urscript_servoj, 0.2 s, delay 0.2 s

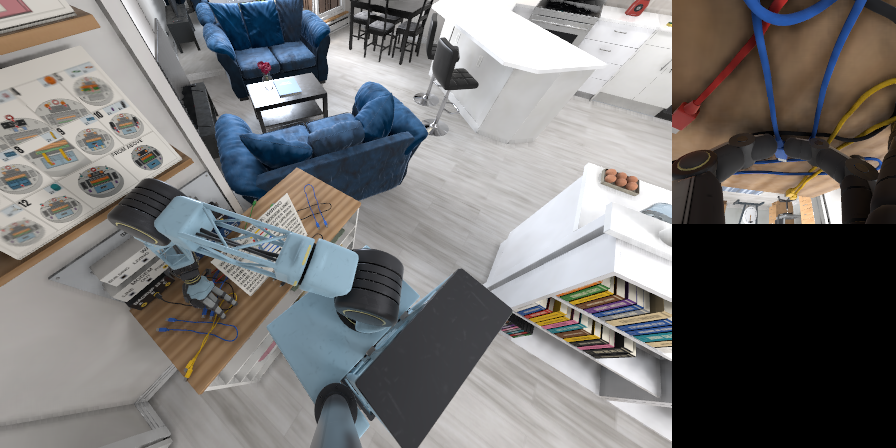R joints -34 74 -1 85 -136 -37 -47, 557 452 831, -32 27 -91, -74 -67 6, 6, tips 0 -20 160, 30 122 159, 0 10 159, -30 96 176. Torso joints 760. Base. Camera -7 158 1898, 41 -35 -84, -65 -76 0
servoj([-0.5865, 1.2868, -0.0172, 1.4897, -2.3820, -0.6394, -0.8242])
rq_move(244)
set_thumb([0.000, -0.020, 0.160])
set_index([0.030, 0.122, 0.159])
set_middle([0.000, 0.010, 0.159])
set_ring([-0.030, 0.096, 0.176])
set_torso([0.760])
set_base([0.000, 0.000, 0.0000])

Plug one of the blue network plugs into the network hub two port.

servoj([-0.5892, 1.2309, -0.0205, 1.5339, -2.3768, -0.6483, -0.8250])
rq_move(255)
set_thumb([0.000, 0.001, 0.147])
set_index([0.030, 0.109, 0.169])
set_middle([0.000, -0.016, 0.142])
set_ring([-0.030, 0.094, 0.176])
set_base([0.000, 0.000, -0.0005])
